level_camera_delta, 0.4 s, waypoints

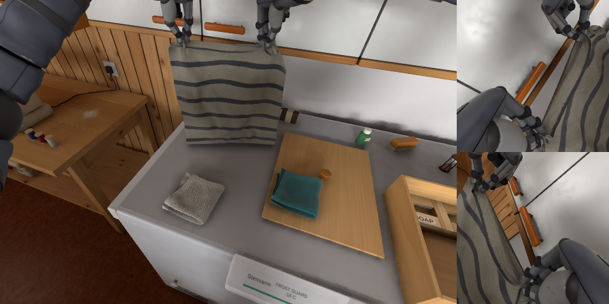R 96 162 541, 3 96 29, -49 -24 84, 0, tips 16 41 125, 25 50 125, 6 48 126, -10 43 56, -22 42 51. L -106 162 563, 4 96 28, -69 23 -69, 0, tips 14 -38 125, 24 -49 125, 6 -49 126, -10 -43 56, -22 -42 51. Base. Head 0 45. Camera 542, 2 71 71, 100 -2 0

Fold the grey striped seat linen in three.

R494429504509525501500t506544472i492478488m497478484r500500500l500500500 L485429539510521501501t507453471i493522488m497524484r500500500l501501500 B500500500 E501500
